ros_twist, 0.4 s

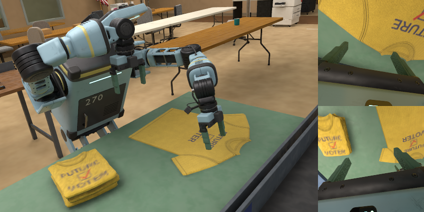R 429 -47 1117, 0 0 -100, 0 100 0, 110. L 671 143 881, 23 0 -97, -18 98 -4, 110. Base. Camera 1236 -590 1453, -70 58 -41, 67 74 -10

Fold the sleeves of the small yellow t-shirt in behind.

right_twist: {linear: {x: 0.000, y: 0.000, z: 0.000}, angular: {x: 0.00, y: 0.00, z: 0.00}}
right_gripper: {position: 0.110}
left_twist: {linear: {x: 0.010, y: 0.014, z: 0.006}, angular: {x: 0.10, y: -0.03, z: -0.04}}
left_gripper: {position: 0.110}
cmd_vel: {linear: {x: 0.000, y: 0.000}, angular: {z: 0.000}}
